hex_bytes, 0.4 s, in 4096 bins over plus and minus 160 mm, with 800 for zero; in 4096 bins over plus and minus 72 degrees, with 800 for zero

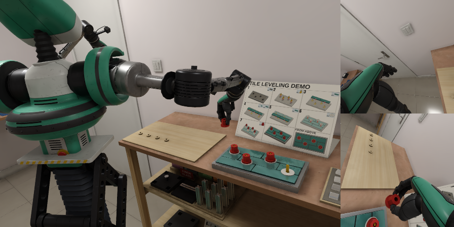R 191 396 956, 0 100 0, -27 0 96, 19, tips 15 29 124, 24 65 125, 6 61 125, -11 43 56, -22 41 51. L -380 117 1343, 0 100 0, -18 0 -98, 96, tips 15 12 123, 21 -106 124, 4 -106 125, -13 -107 122, -28 -104 102. Base. Camera 1412, -4 33 94, 99 13 0

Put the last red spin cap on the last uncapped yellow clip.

71972A7DF7FB7FC81AF6B80080A80B800800800800800800800800800800800800800800800800800800000800800800800800800800800800800800800800800800800800800
